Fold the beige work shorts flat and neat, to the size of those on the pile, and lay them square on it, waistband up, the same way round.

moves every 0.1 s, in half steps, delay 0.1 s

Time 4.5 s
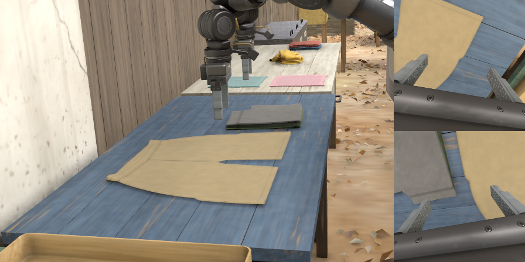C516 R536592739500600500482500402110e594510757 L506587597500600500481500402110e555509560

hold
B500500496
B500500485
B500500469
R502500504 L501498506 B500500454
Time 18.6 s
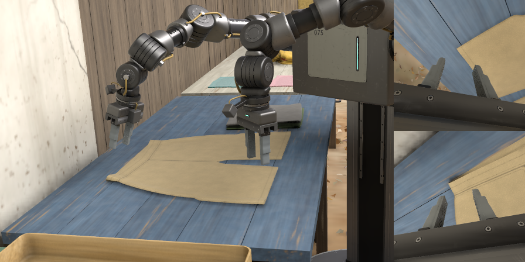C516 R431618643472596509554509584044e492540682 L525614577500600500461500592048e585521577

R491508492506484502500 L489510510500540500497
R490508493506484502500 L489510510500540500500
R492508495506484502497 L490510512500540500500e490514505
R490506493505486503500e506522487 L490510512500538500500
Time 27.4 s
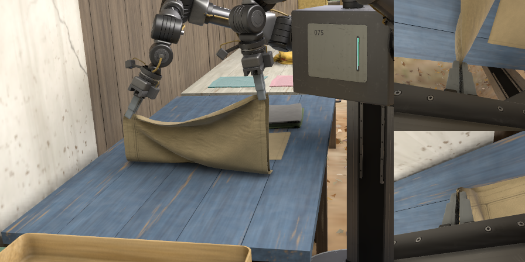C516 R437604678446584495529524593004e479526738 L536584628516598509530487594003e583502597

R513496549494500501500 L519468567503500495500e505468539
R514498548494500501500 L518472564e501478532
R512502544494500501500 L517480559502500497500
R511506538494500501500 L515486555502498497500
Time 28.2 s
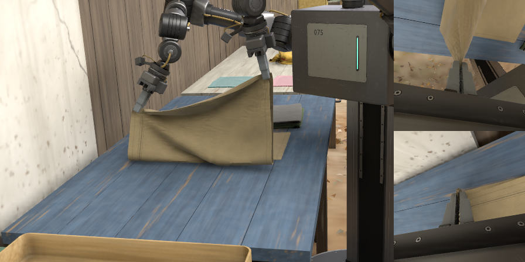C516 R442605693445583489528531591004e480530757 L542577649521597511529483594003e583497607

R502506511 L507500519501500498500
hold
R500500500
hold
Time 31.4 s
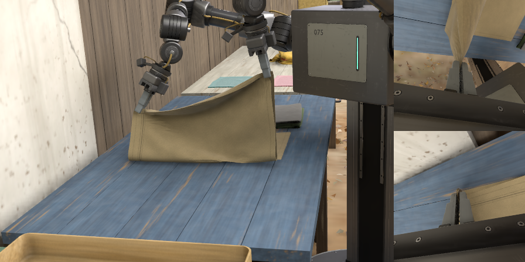C516 R442606695445583487527533590004e481532762 L543577653521597511529482594003e582498608

R500498493 L502500497 B500500494
R501500491500498500500 L502498497 B500500493
R501500487 L504498493500498500500 B500500492
R502500482500498500500 L505500492500496500500 B500500491
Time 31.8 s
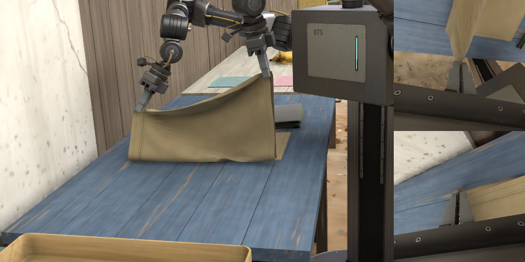C516 R442606697445583487528533590004e482531763 L542577653522597511530482594003e580498608

R500498478500496500500 L507500490500496500500 B500500489
R501498477 L507500490500496500500 B500500488
R500500474500496500500 L508498488500496500500 B500500488
R501500469500496500500e496490476 L508498488500496500500 B500500487
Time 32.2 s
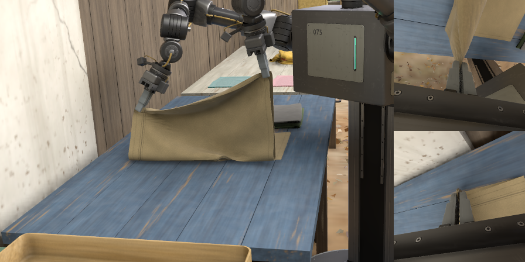C516 R442606699445583488529532590004e483531764 L542577654521597511530483594003e578498607

R501500465499494502500e497490472 L510500485500496500500 B500500486
R501498465499494502500 L511500483500494500500 B500500484
R501498462500494500500 L511500483500494500500 B500500484
R500498460500494500500 L509498482500494500500 B500500483
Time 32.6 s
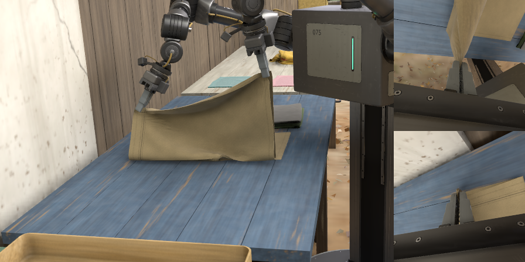C516 R442606700445583488530533590004e485529764 L542577654521597511531483594003e576498605

R501500458500494500500 L510500480500494500500 B500500482
R501500455500492500500 L511500479500492500500 B500500481
R501498455500492500500 L513500480500492500500 B500500480
R502498449499492502500 L514498478498492499500 B500500479
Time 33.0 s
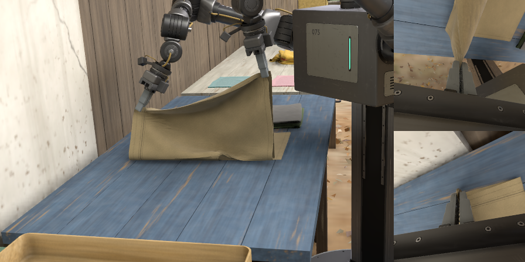C516 R442606701445583489530532590004e487529765 L541577655521597511531483593003e573499602

R500498448499492502500 L512498477498492499500 B500500479
R500500445499492502500 L514498475500492500500 B500500479
R501500443500490500500 L515500474501490498500 B500500478
R502500442500490500500 L515500474501490498500 B500500477
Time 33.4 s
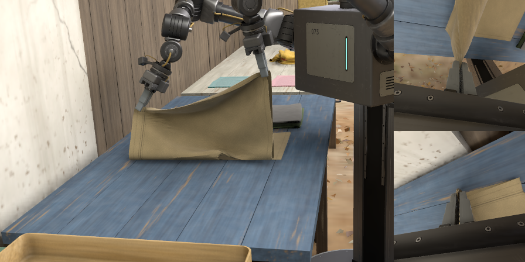C516 R442606701445582489531532589004e489529765 L541577655522597510532483593003e569499600

R500498441498490499500e494494453 L515500474500490500500 B500500476
R500498441498490499500 L516500475500492500500 B500500476
R500498441499490502500 L517500473500492500500 B500500476
R501500436499490502500 L516498472500490500500 B500500475
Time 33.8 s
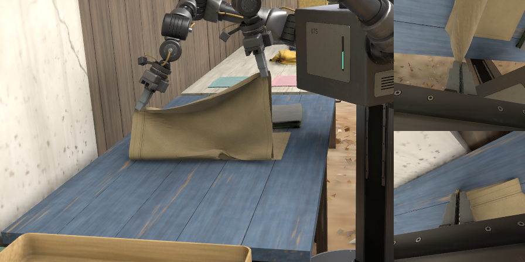C516 R442606702445583489531532589004e492528765 L541577656522597511532483593003e565500597

R499500435500490500500 L517498470500490500500 B500500475
R500500433500490500500 L517498470500490500500 B500500475
R503498433499490502500 L517500470500490500500 B500500475
R501498432499490502500 L517500470500488500500 B500500475
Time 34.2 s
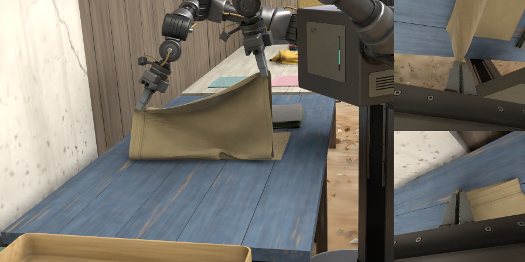C516 R442606702445583489531532589004e496528765 L541577656522597511533483593003e560501594

R500498433500490500500e497496446 L517500470500488500500 B500500475
R500500433500490500500 L517500470498490499500 B500500474
R500498433500488500500 L517500470498490499500 B500500474
R500500433499488502500 L517498470500490500500 B500500475
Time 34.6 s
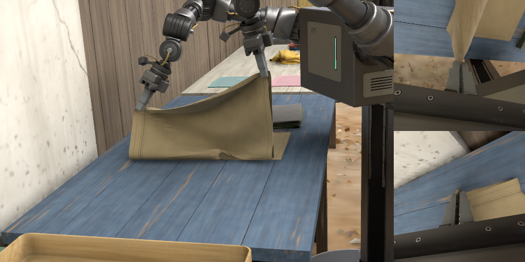C516 R442606702445583490531532589004e500528764 L541577656522597510532483593003e555502591

R500500433499490502500 L517498470501490498500 B500500475
R502500430500490500500 L518500469501490498500 B500500475
R501498432500490500500 L518500469500490500500e523500465 B500500476
R500498433500490500500 L517500470500488500500 B500500476
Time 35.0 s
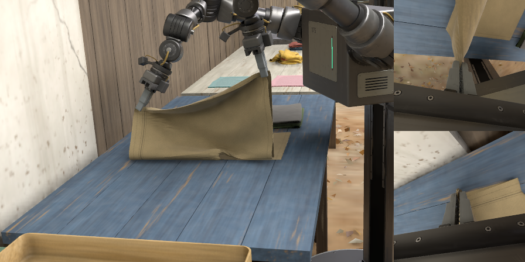C516 R442606702445583489531532589004e505530762 L541577655522597511532482593003e550504588

R502498435499488502500 L517498470500488500500 B500500476
R501500436499490502500 L516498472500490500500 B500500476
R500500438500490500500e501500451 L516498472500490500500 B500500477
R501500436500490500500 L516500472500490500500 B500500477
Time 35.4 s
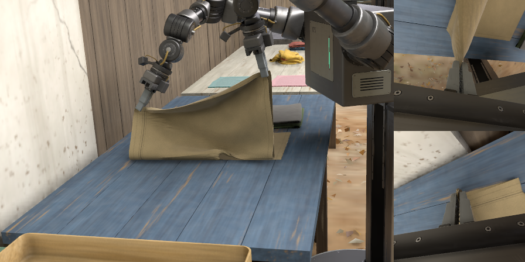C516 R442606702445583489531532589004e507531761 L541577655522597511532482593003e547504587

R500498438499490502500 L516500472498490499500 B500500478
R501500439499490502500 L516500472498492499500 B500500479
R500498441500490500500 L515498474500492500500 B500500480
R501498443500490500500 L515498477500490500500 B500500480
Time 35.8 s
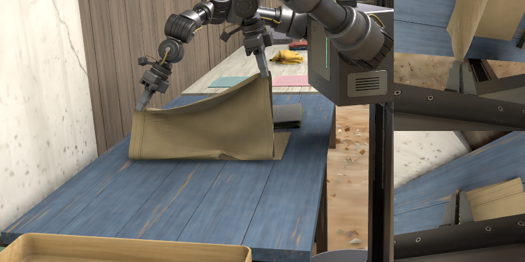C516 R442606701445583489530532590004e511532759 L541577655522597510532483593003e543505586

R501498443500492500500 L515500477500490500500 B500500481
R502500446499492502500 L515500477500492500500 B500500481
R502500449499492502500 L512500477500492500500 B500500483
R500500452500492500500 L512500477500492500500 B500500483
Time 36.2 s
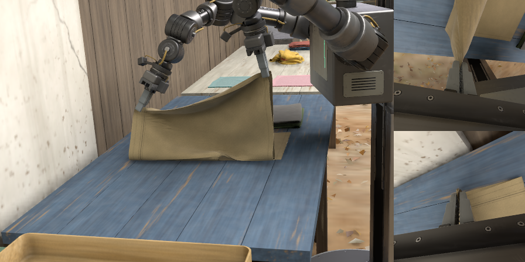C516 R442606700445582489530532590004e515533756 L542577654521597511531483593003e540507584

R500500452500492500500 L511500479500494500500 B500500484
R501500455500494500500 L510498480500494500500 B500500485
R502498456499494502500 L511498483500494500500 B500500486
R502498461499494502500 L511498483500492500500 B500500488
